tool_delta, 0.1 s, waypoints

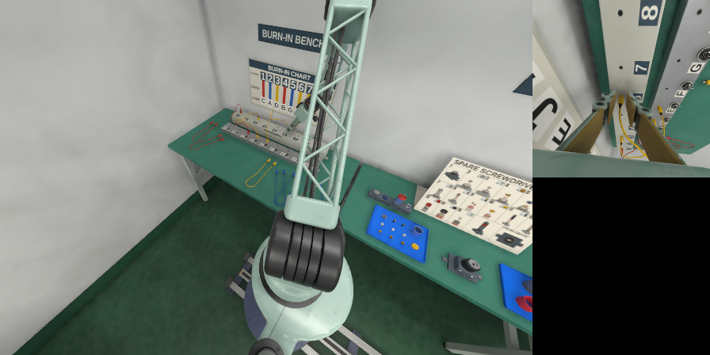R 168 739 1032, -35 87 34, -67 2 -75, 26. Base. Camera 1648, 0 78 63, 100 0 0

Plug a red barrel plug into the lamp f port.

R495501488500500500500 B500500500
